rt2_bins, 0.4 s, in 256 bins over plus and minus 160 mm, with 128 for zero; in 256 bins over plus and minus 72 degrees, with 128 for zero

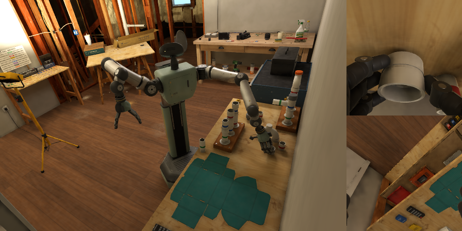R 405 -498 400, 16 -1 -99, 14 99 1, 126, tips 0 -75 145, 23 74 147, 0 74 147, -23 74 147. L 756 348 44, 41 28 -87, -57 82 0, 45, tips 0 29 144, 23 -25 146, 0 -33 147, -23 -26 146. Base. Camera 1491 -581 1102, -79 28 -55, 41 90 -13

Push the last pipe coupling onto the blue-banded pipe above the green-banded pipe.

0 128 128 128 128 128 128 0 128 128 128 128 128 128 128 128 128 128 128 128 127 128 208 128 128 128 194 128 128 128 128 128 128 128 128 128 128 128 128 128 128 128
